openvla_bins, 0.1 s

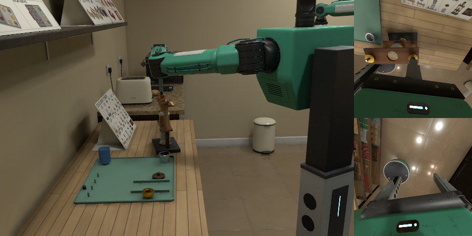R 760 -361 1855, 3 96 28, 90 -15 42, 110. L -88 -160 1908, 3 96 28, 0 -28 96, 0. Camera 1555, -3 -96 -29

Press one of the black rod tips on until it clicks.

128 128 128 128 128 128 255 128 128 128 128 128 128 0
